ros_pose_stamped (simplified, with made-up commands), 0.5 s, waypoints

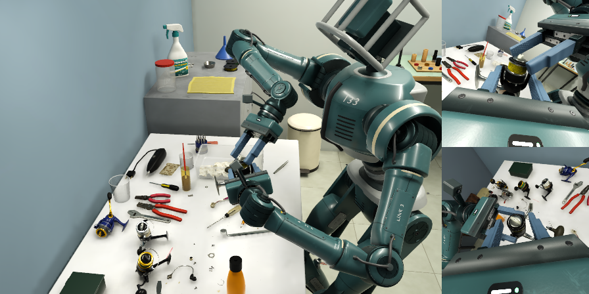R 427 61 1049, 68 34 -65, 32 -93 -16, 54. L 428 73 1011, -13 -98 -13, -98 11 19, 56. Base. Camera 691 967 1609, -19 -85 -49, -97 23 -2
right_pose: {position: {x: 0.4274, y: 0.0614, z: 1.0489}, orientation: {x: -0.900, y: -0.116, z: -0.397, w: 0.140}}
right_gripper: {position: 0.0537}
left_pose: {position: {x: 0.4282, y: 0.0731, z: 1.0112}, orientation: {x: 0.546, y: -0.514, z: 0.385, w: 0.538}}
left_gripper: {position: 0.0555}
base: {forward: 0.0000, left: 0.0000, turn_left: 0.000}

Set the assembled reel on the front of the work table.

right_pose: {position: {x: 0.4322, y: 0.0644, z: 1.0409}, orientation: {x: -0.900, y: -0.116, z: -0.397, w: 0.140}}
left_pose: {position: {x: 0.4270, y: 0.0738, z: 1.0114}, orientation: {x: 0.546, y: -0.513, z: 0.385, w: 0.538}}
left_gripper: {position: 0.0464}
base: {forward: 0.0001, left: 0.0000, turn_left: 0.000}
